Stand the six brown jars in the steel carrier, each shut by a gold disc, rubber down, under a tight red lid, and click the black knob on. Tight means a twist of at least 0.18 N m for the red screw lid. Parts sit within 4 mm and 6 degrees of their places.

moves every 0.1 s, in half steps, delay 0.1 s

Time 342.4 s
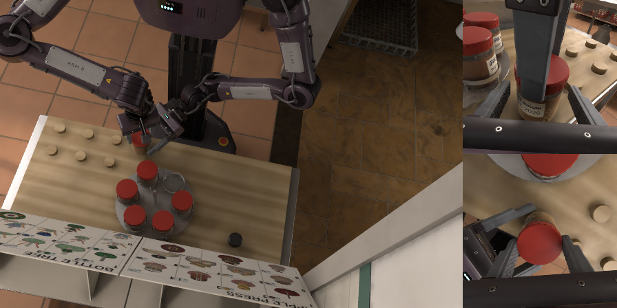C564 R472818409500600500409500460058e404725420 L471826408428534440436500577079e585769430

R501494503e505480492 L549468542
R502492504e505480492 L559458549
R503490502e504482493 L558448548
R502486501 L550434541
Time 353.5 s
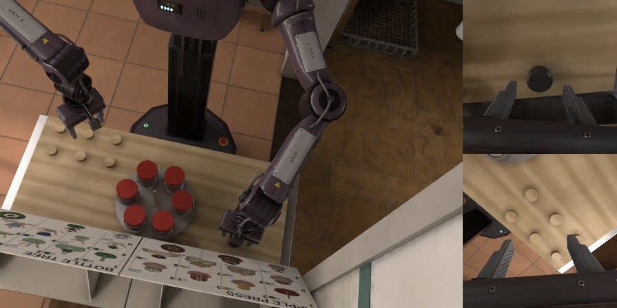C564 R438792401500600500423500436073e382698442 L544818334500600500594500465062e584728393

R502498501 L502498504
hold
hold
L501522503
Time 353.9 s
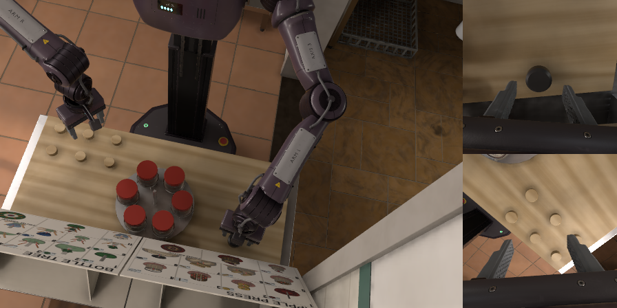C564 R438792401500600500423500436073e382698441 L545818334500600500594500465062e584728393

L499546502
L499552502
L499542502
L501522503500498500500
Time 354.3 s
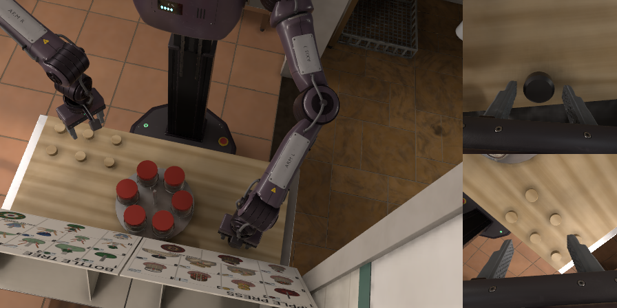C564 R438792401500600500423500436073e382698441 L545827334500600500594500465062e581731393

L501506506
hold
hold
L501498503500500500465
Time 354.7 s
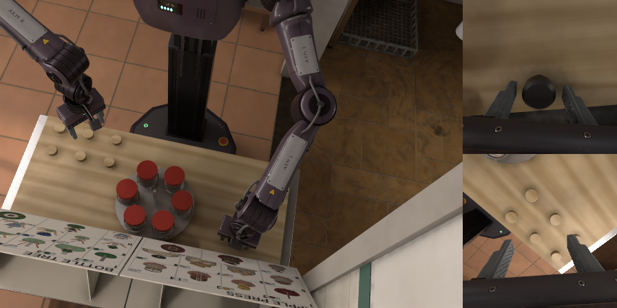C564 R438792401500600500423500436073e382698442 L545829334500600500594500466062e580733394

hold
hold
hold
hold
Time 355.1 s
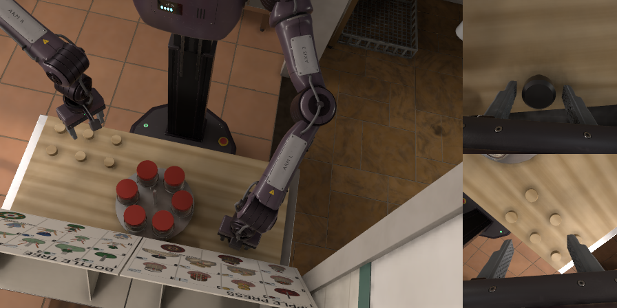C564 R438792401500600500423500436073e382698442 L545829334500600500594500466062e579733394

hold
hold
hold
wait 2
L488468509e500484496
